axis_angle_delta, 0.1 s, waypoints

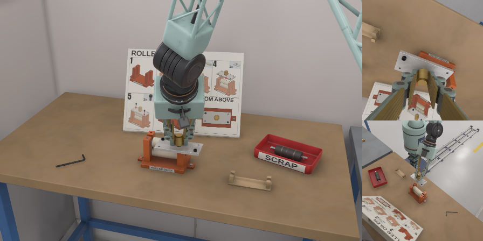R 589 -496 143, 15 -51 -85, 95 30 -1, 25. Camera 301 475 721, 25 -85 -46, -96 -28 0

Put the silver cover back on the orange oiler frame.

position: 2.1 -2.3 1.1; rotation: -0.69 -0.72 0.11 1.2; gripper: 0.0
